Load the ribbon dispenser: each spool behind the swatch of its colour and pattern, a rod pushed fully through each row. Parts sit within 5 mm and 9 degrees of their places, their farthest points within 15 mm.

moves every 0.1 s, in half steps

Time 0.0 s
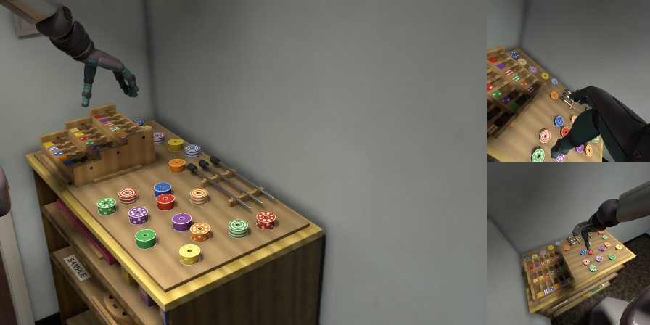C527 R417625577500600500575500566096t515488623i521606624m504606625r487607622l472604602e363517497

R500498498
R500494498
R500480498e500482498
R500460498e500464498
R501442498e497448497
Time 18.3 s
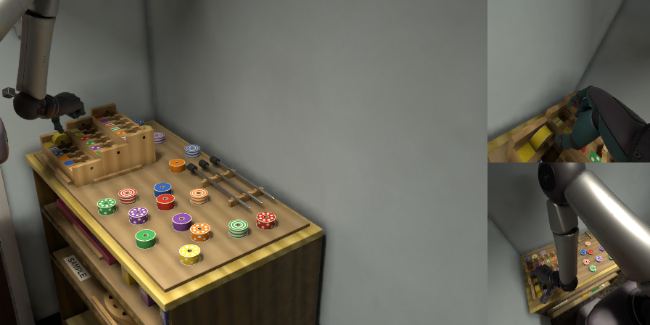C527 R375664633498587549540456580043t515507624i515586625m506544574r490541566l479539560e387547585

R620470495485476454500
R629472495485478454500
R635472496487478454500
R641474494485476454500
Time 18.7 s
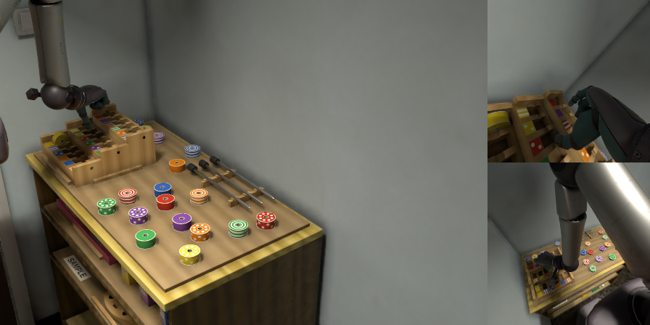C527 R395660633515589542518455588043t515507624i515586625m506544574r490541566l479539560e388539578

R645474493485476456500
R647476493485476456500
R647480493485478456500
R645484493485478454500
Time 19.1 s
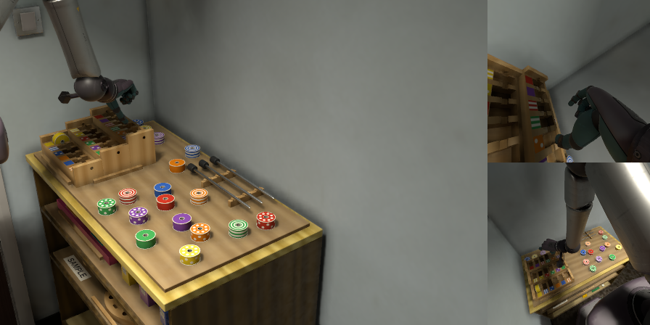C527 R416657632529588539498460592043t515507624i515586625m506544574r490541566l479539560e391536573

R640490492485478454500
R636496493485476454500
R628504493487476454500e526536512
R620516493487476454500
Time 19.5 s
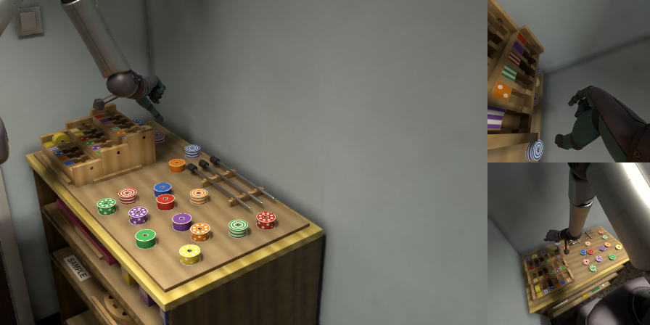C527 R441656632547580536475473593043t515507624i515586625m506544574r490541566l479539560e395539572

R606532495485476454500
R589550494485478454500
R565576494485478456500
R542596496488478458500
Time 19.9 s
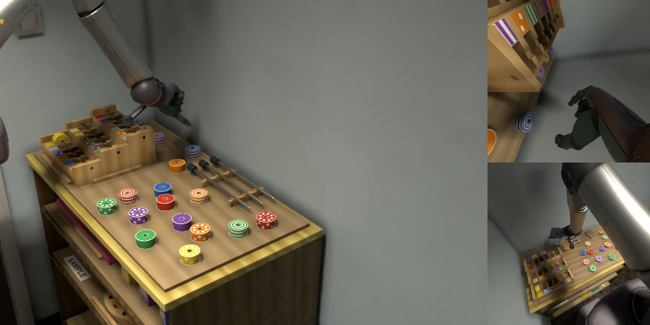C527 R457662631561570537458489590043t515507624i515586625m506544574r490541566l479539560e400549577

R522606497488480462500
R507602496490484467500
R501582496492488475500
R499562496496492483500
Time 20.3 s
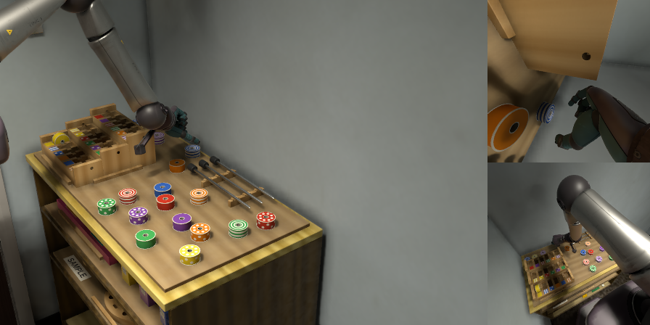C527 R461677631569561539449502586043t515507624i515586625m506544574r490541566l479539560e403564583

R499536496497494488500
R500518498
R498506499
hold
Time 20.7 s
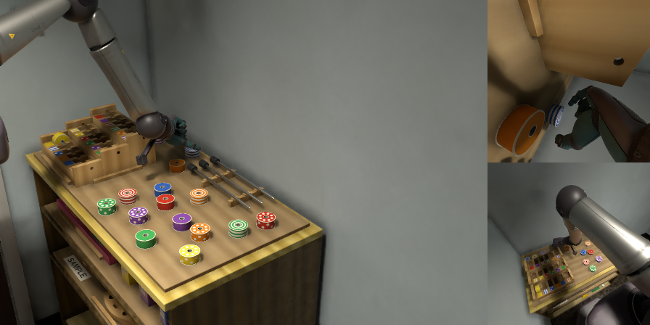C527 R461683631572557540447507584043t515507624i515586625m506544574r490541566l479539560e403569585

hold
R500498498
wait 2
R500516498t500505500i500495500
R501534498
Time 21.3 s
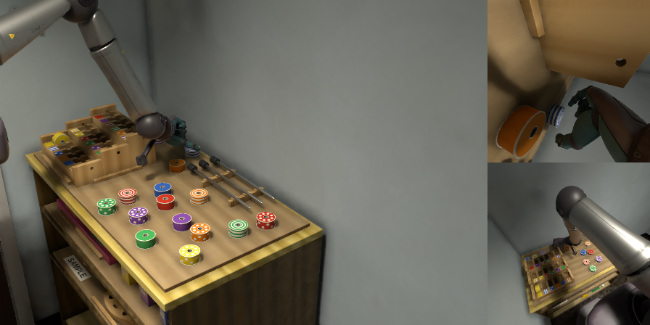C527 R460684631572557540447507584039t515509624i515584625m506544574r490541566l479539560e403569585

R500540498i500495500
R500532498t500504500i500495500
R500518498i500495500
Rt500503500i500495500
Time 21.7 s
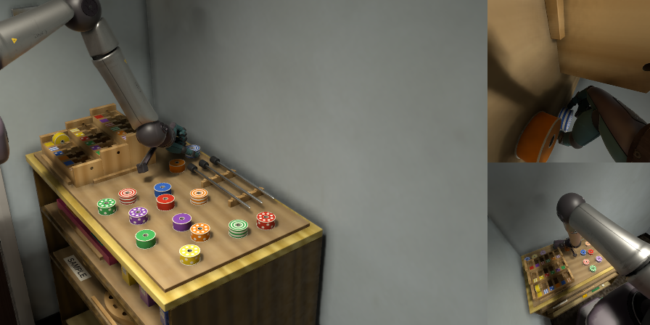C527 R461689631572557540447507584032t515513624i515577625m506544574r490541566l479539560e404574585

Rt500504500i500495500
Rt500504500i500495500
Rt500504500i500495500
Rt500502500i500498500
Rt501506499i501494499m500500498r500500498l500500498
R500496498m500500497r500500497
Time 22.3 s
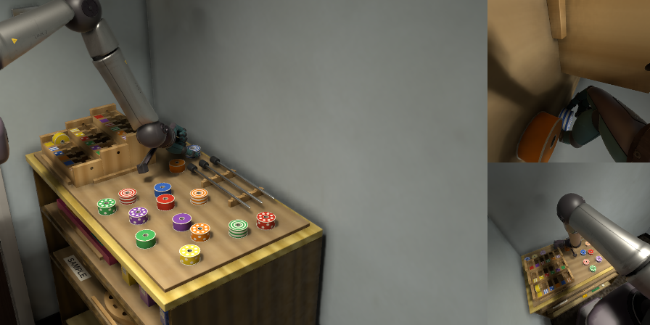C527 R461689631572557540447507584028t515516624i515574626m506544574r490541565l478539559e404575585

R500486498t501507499i501493499m500500497l501500497
R500470498500502502500m500500497r499500497
R500452498504506509500m500500497r499500497l501501498
R500438498507512519500m500500497l500500498
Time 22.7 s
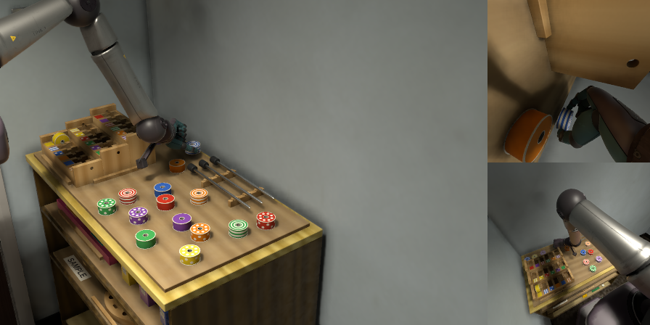C527 R461686631571558540447506585027t515516624i515573625m506544569r490541561l479540556e404572585

R498432499511518526500m500500497r500501498l500500498
R491430498512522530500
R470428497512526534500
R448424496513526538500m500501499r500501499l500501499
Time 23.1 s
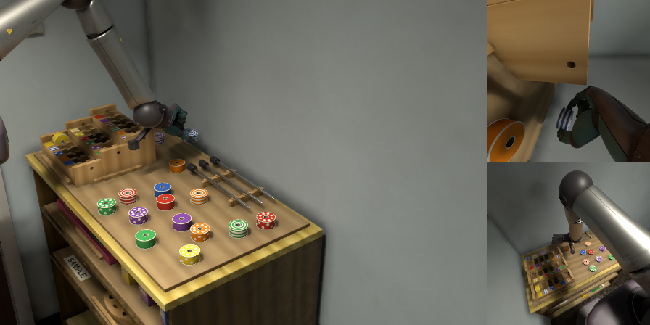C527 R458674631565567535459492591027t515516624i515573625m506544567r490541559l479540554e403561581

R421420497514528540500
R402418495516528539500
R387420495514528540500
R381422492513526538500
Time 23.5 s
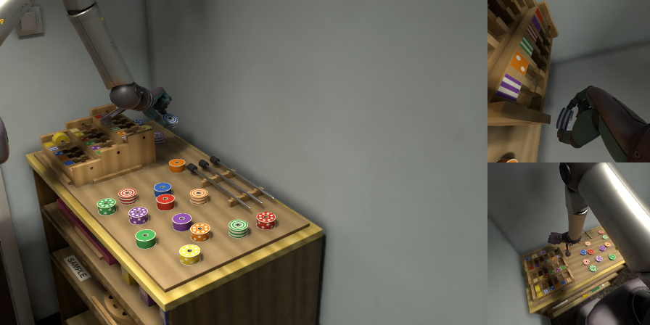C527 R442662630554578532477477595027t515516624i515573625m506545566r490542559l478541553e397545576

R375424494513526538500
R374426492513524536500
R372426490513524536500
R370428491513524536500
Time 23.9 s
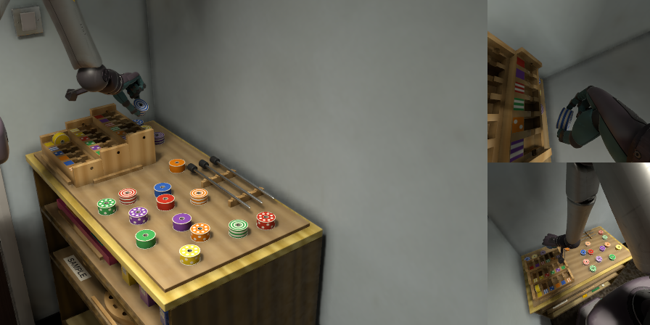C527 R422650629542585531496467594027t515516624i515573625m506545566r490542559l478541553e387531571

R370430491513524536500
R370434491513526536500
R368440491513526536500
R366446490513526538500
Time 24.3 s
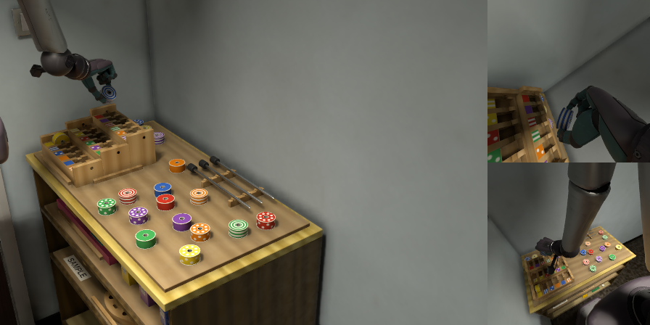C527 R400640629529590533517462591027t515516624i515573625m506545566r490542559l478541553e376521564

R368458489514526540500
R374470490514528540500
R388490488513528538500
R401510491513526536500
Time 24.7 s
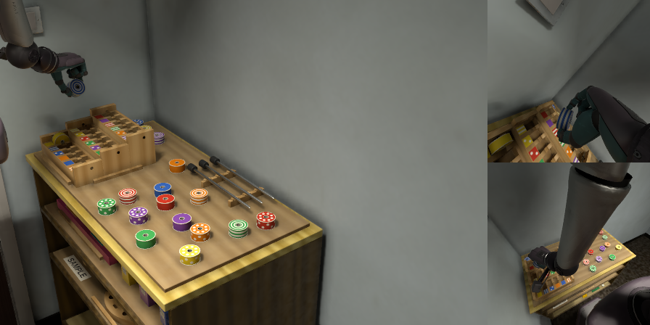C527 R380636628515592537538461584027t515516624i515573625m506545566r490542559l478541553e366515560

R424538492512524534500
R443566493512522532500
R468594494512520530500e527586609
R484612496511518526500e537612618
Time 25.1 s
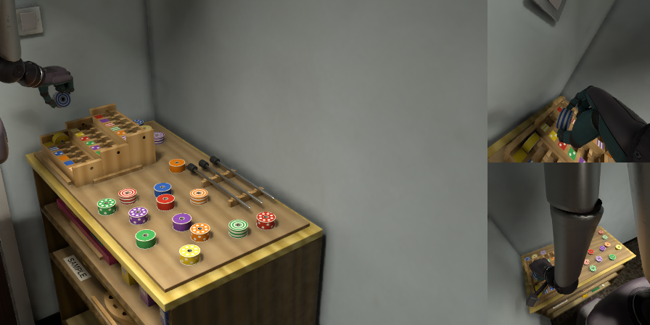C527 R371647627503591541555464575027t515516624i515573625m506545566r490542559l478541553e366522571

R495618495510516522500e542624613
R499612496507514519500
R501598496506512515500
R501582496505510513500
